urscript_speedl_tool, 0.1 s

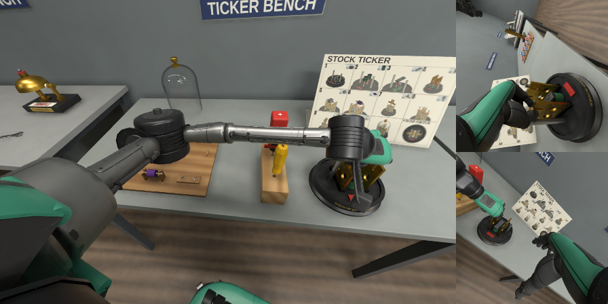R 472 184 97, 0 100 0, 6 0 100, 96, tips 15 -12 123, 21 106 124, 4 106 125, -13 107 122, -28 104 102. L 306 351 290, 12 84 53, -99 11 5, 0, tips 15 -39 124, 16 -53 125, 6 -45 63, -10 -43 56, -22 -42 51. Base. Head 24 38. Camera 1282, -4 72 70, 100 6 0

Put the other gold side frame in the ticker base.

speedl(in_tool([0.000, 0.000, 0.000, 0.00, 0.00, 0.00]), a=5) # right
rq_move(0) # right
set_thumb([0.000, 0.000, 0.000]) # right
set_index([0.000, 0.000, 0.000]) # right
set_middle([0.000, 0.000, 0.000]) # right
set_ring([0.000, 0.000, 0.000]) # right
set_little([0.000, 0.000, 0.000]) # right
speedl(in_tool([0.006, -0.002, 0.005, 0.00, 0.00, 0.00]), a=5) # left
rq_move(255) # left
set_thumb([0.000, 0.000, 0.000]) # left
set_index([0.000, 0.000, 0.000]) # left
set_middle([0.000, 0.000, 0.000]) # left
set_ring([0.000, 0.000, 0.000]) # left
set_little([0.000, 0.000, 0.000]) # left
set_base([0.000, 0.000, 0.00])
set_head([0.00, 0.00])
